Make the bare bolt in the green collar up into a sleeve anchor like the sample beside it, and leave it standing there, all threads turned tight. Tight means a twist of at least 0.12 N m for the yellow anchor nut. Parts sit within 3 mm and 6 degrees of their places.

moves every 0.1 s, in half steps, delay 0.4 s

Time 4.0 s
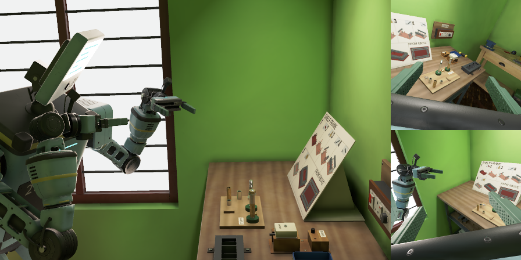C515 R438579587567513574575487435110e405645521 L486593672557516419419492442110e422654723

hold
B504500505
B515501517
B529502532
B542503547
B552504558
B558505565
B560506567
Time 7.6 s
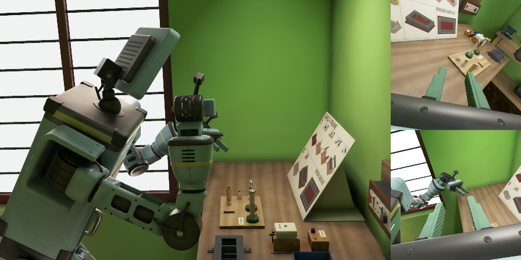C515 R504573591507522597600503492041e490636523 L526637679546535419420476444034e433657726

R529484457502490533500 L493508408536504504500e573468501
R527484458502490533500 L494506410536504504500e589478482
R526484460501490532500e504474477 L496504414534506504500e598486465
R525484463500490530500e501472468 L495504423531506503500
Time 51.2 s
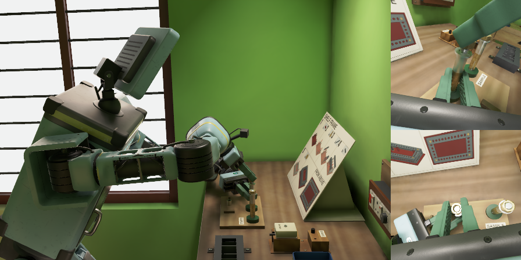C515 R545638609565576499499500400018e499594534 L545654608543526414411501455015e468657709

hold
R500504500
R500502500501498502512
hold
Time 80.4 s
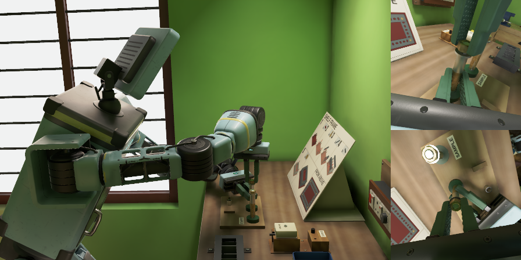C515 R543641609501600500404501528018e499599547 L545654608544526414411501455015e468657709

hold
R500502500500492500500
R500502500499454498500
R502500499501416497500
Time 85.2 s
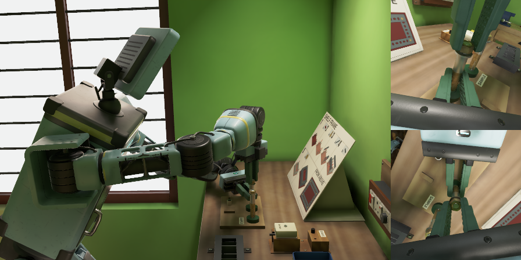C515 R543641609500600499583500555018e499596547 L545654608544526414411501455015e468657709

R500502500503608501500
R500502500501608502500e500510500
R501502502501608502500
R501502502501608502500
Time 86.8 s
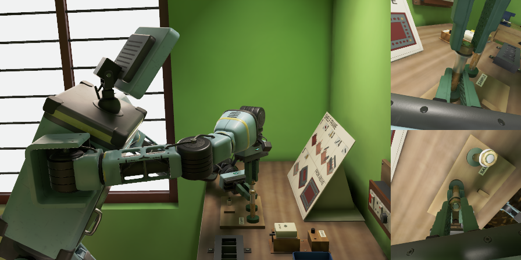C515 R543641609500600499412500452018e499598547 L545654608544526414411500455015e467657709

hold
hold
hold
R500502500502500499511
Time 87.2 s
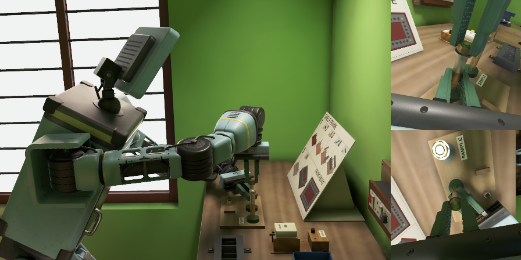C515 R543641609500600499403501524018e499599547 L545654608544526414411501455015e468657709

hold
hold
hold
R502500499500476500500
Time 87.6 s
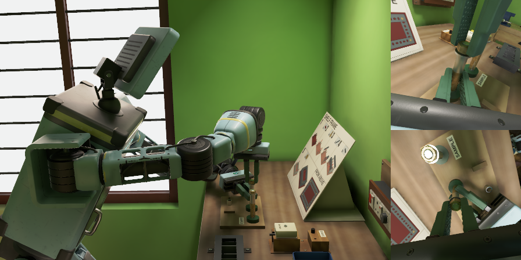C515 R543641610501600499404501528022e499599547 L545654608544526414411500455015e467657709

R502500499500432500500
R501500502500404500500
R501500502500394500500
R502500499501392497500
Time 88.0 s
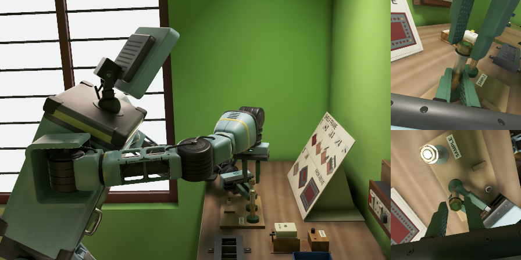C515 R543641609501600500402501521029e499599547 L545654608544526414411501455015e467657709

R502500499501392497500
R502500499499392498500
R500500500499392498500
R500500500502392499500
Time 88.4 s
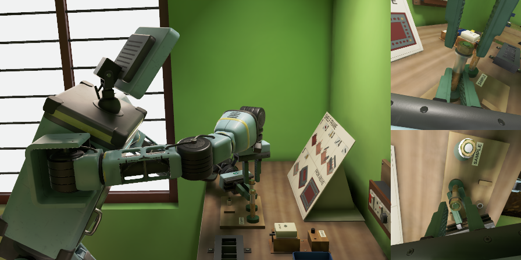C515 R543641610500600500410500457029e499598547 L545654608544526414411501455015e467657709

R500500500502392499500
R502502499501392497500
R502502499499392498500
R500500500499394498500
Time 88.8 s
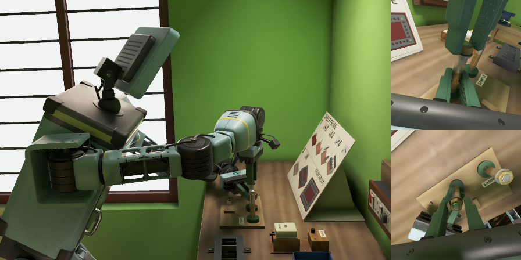C515 R543641610500600500478500402029e499598547 L545654608544526414411501455015e467657709

R501500502501392497500
R502500499502392499500
R500500500500392500500
R500500500499392498500
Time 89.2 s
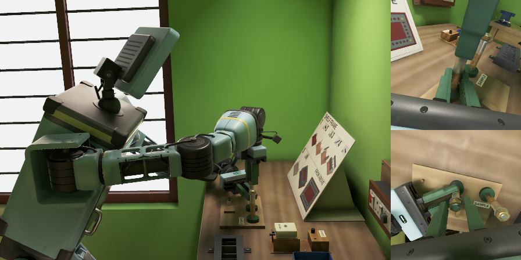C515 R543641610500600500555500417029e499597547 L545654608544526414411501455015e467657709

R500500500501392497500
R502500499502392499500
R500502500500394500500
R501502502499392498500
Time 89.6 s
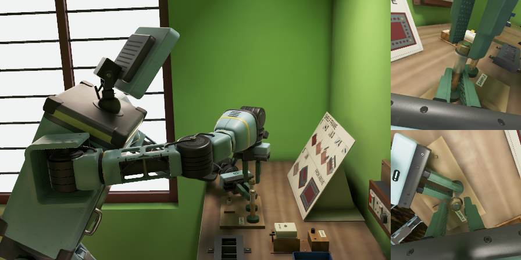C515 R543641610500600500598500482029e498597547 L545654608544526414411501455015e467657709

R501500502501392497500
R500500500502392499500
R502500499500392500500
R502500499499392498500
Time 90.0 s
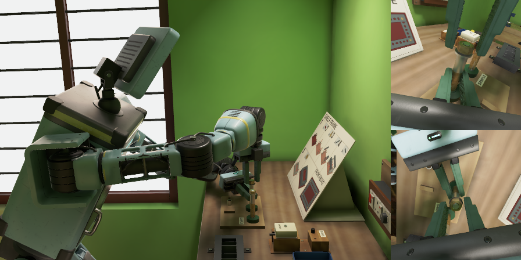C515 R543641610500600500581500559029e498597547 L545654608544526414411501455015e467657709

R500500500501394497500
R500502500502416499500
R502502499500458500500
hold
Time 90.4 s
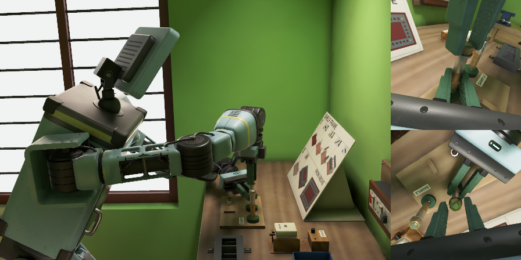C515 R543641610500600500514500599029e498596547 L545654608544526414411501455015e467657709

hold
R500500500
R500500500500500500471
hold
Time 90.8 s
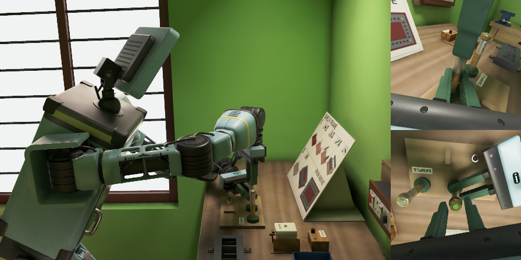C515 R543641609500600500476500597029e498596547 L545654608544526414411501455015e467657709

hold
hold
R500502500500510500500
R500508500500524500500
R500510500500548500500
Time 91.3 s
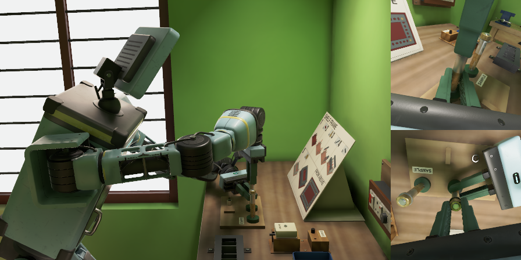C515 R543641609500600500476500597018e498596547 L545654608544526414411501455015e467657709

R500510500499578503500
R501510502499600503500
R501510502499606503500
R500510500501606502500
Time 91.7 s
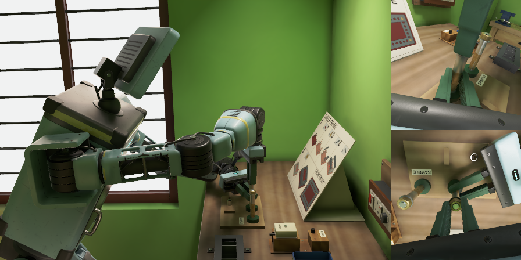C515 R543641609500600500488500599018e499596546 L545654608544526414411501455015e467657709

R500510500501606502500
R500510500501606504500
R501510502501606504500
R501510502501606502500
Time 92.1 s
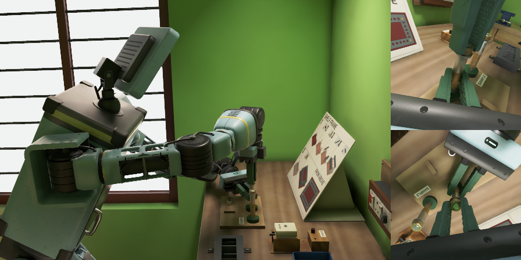C515 R543641609501600499556500583018e498596547 L545654608544526414411501455015e467657709

R501510502501606502500
R501510502501606502500e503512501
R501510502501606502500e502516499 Le503496503
R501510502501606502500
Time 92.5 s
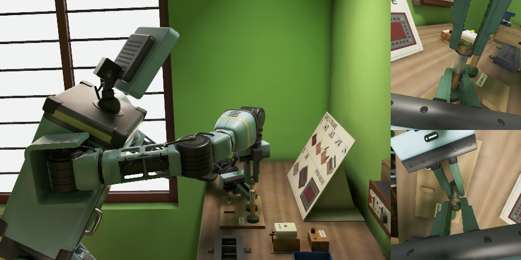C515 R543641609500600500598500519018e498597547 L545654608544526414411501455015e467657709

R500510500501606502500
R500510500501606502500
R501510502501606504500
R501512502501606504500
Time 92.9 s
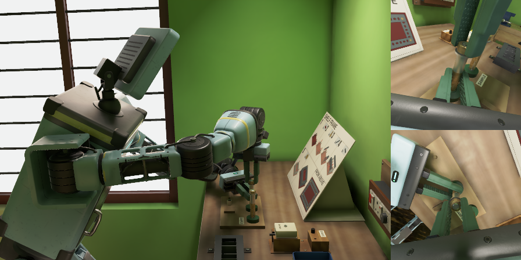C515 R543642609501600500583499444018e499598547 L545654608544526414411501455015e468656710

R501512502501606502500
R501510502501606502500
R501510502501606504500
R501510502501606504500
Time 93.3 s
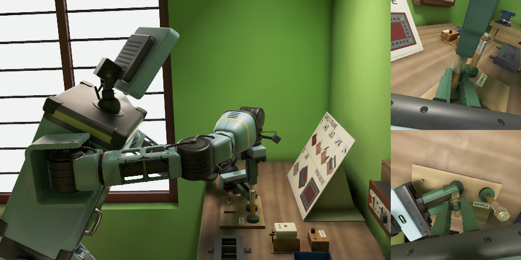C515 R543642609500600500519500402018e499598547 L545654608544526414411501455015e468656710

R501510502501606502500
R501510502501606502500
R501510502501606502500
R501510502501606502500
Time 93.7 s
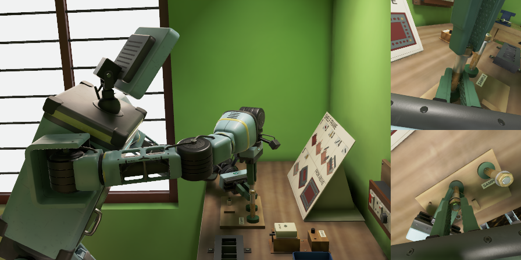C515 R543642609500600500444500417018e499599547 L545654608544526414411501455015e468656710

R503510501501608502500
R502510499501584502500
R502510499501544502500
hold
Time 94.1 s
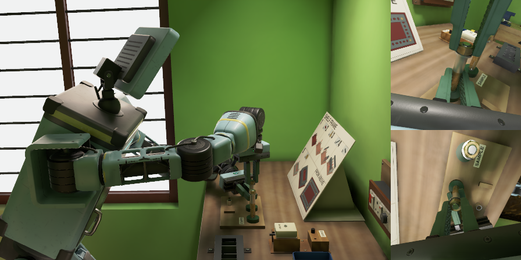C515 R543642609500600499402500480018e499599547 L545654608544526414411501455015e468656710

hold
R502506499 L502502499
R502500499500502500522 L502500499501498502526
hold
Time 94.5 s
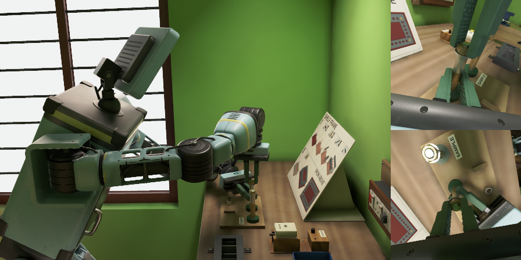C515 R543642609500600500404500526018e499600547 L545654608543526414410500456015e468656710

R500500500
hold
R500498500 L497500503
R500486500 L492496514
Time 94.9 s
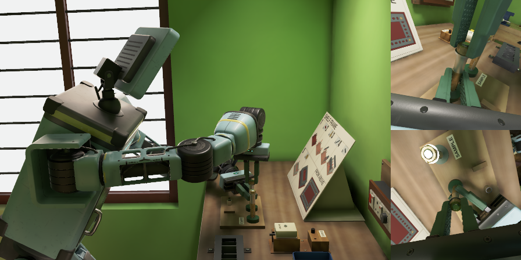C515 R543642609500600500404500527025e499600547 L545654608543527414411500455029e468656709

R499468498502500499530 L485490529
R494454485507500497500 L473484547505500502500
R491450469517500494500 L462478557510500505529
R489456453527500492500 L456474553519500510500
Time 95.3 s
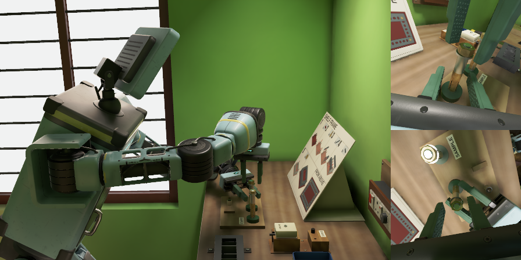C515 R543641609500600500404500528040e499599547 L545654609544527414411500455040e467656711

R485466442533500492500 L453474545526502514500
R482472436535500491500 L456474542529502515500
R482476441533500490500 L459476539527500515500
R486482458523500493500 L470482528521500511500
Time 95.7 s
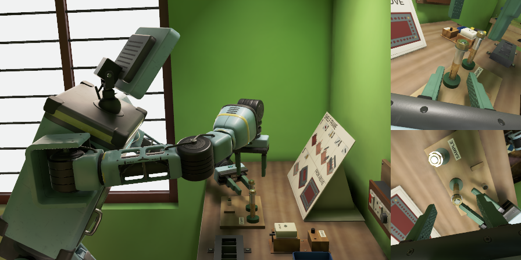C515 R542632605504600509404501527070e499597534 L538650619543532416411500454052e463649721

R491490476514500497500 L481488518513500506500
R498496490507500497500
L499500503503500501500
hold
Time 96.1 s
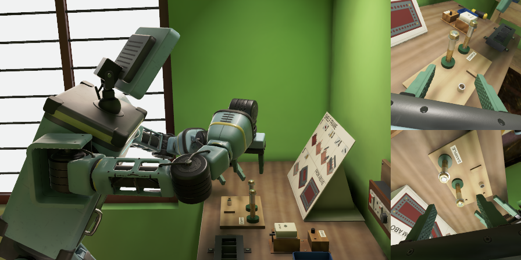C515 R538626592510594533404501528070e494604512 L529644628539553425411500454069e463639728

L499500498
hold
L500500500
hold
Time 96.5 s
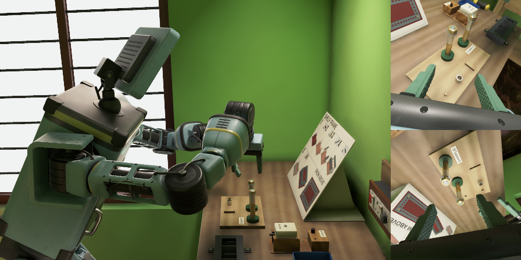C515 R537625590512592537404501528070e493605509 L527643630538557427411500454069e463637729

hold
hold
hold
hold
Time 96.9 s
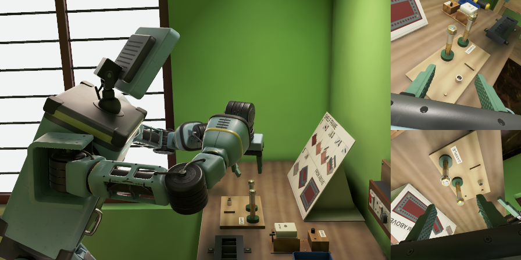C515 R537625590512592537404501528070e493605509 L527643630538557427411500454069e463637729

hold
hold
hold
hold
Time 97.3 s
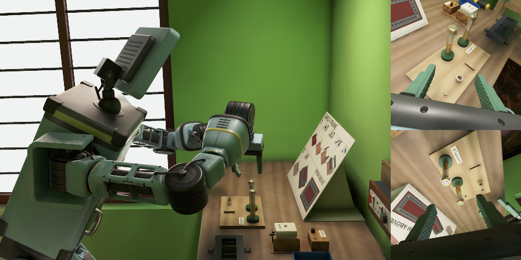C515 R537625590512592537404501528070e493605509 L527643630538557427411500454069e463637729

hold
hold
hold
hold
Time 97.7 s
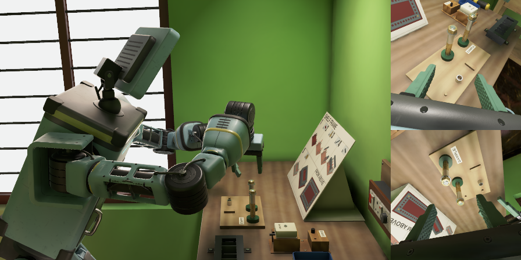C515 R537625590512592537404501528070e493605509 L527643630538557427411500454069e463637729

done
